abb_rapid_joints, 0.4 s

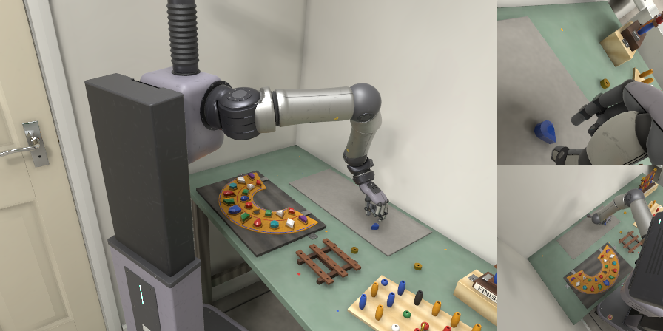R joints 103 48 26 88 77 66 -30, 433 -396 816, -1 0 -100, -23 -97 0, 16, tips 13 19 104, 13 60 106, 6 36 63, -8 33 55. Torso joints 831. Base. Camera -570 -684 1527, 69 54 -49, 62 -78 1
MoveAbsJ [102.6,47.7,26.2,88.3,76.8,66.4,-30.3], vmax, fine, tool0;
g_MoveTo 16.3;
Set_thumb [12.7,19.1,104.1];
Set_index [13.0,60.0,105.5];
Set_middle [5.6,36.1,62.7];
Set_ring [-8.2,33.4,55.1];
Set_torso [830.9];
Set_base [0.0,0.0,0.0];

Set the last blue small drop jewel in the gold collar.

MoveAbsJ [99.6,46.4,26.9,83.5,77.3,64.2,-32.4], vmax, fine, tool0;
g_MoveTo 16.5;
Set_thumb [12.8,18.9,104.1];
Set_index [13.1,59.5,104.8];
Set_middle [5.6,36.2,62.2];
Set_ring [-8.2,33.4,55.0];
Set_base [-0.1,0.1,0.0];
